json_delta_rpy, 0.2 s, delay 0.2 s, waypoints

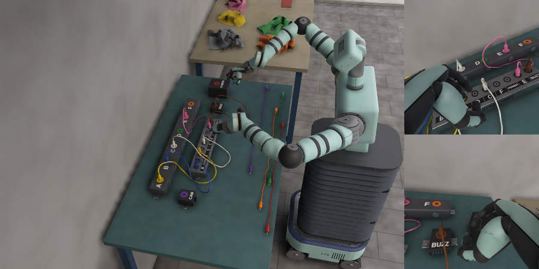R 626 -188 1020, 30 43 -85, 84 -54 3, 12, tips 14 23 90, 15 57 91, 6 37 62. L 606 194 1019, 1 -45 -89, -100 -9 4, 12, tips 14 -22 90, 14 -56 92, 6 -37 62. Base. Camera 310 1481 2275, 21 -69 -69, -97 -24 -5

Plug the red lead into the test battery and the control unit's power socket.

{"right": {"position": {"x": -71.6, "y": 29.7, "z": -16.4}, "rotation": {"roll": -13.8, "pitch": 7.3, "yaw": -2.3}, "grip": 0.15, "thumb": {"thumb_x": 0.0, "thumb_y": 0.1, "thumb_z": -0.3}, "index": {"index_x": 0.0, "index_y": 0.1, "index_z": 0.0}, "middle": {"middle_x": 0.0, "middle_y": 0.1, "middle_z": -0.6}}, "left": {"position": {"x": -56.2, "y": 77.9, "z": -16.7}, "rotation": {"roll": 12.9, "pitch": 0.5, "yaw": -1.0}, "grip": 0.16, "thumb": {"thumb_x": 0.0, "thumb_y": 0.1, "thumb_z": 0.0}, "index": {"index_x": 0.4, "index_y": -0.9, "index_z": 0.1}, "middle": {"middle_x": 0.0, "middle_y": -0.1, "middle_z": 0.0}}, "base": {"forward": -0.5, "left": -0.5, "turn_left": 0.0}}
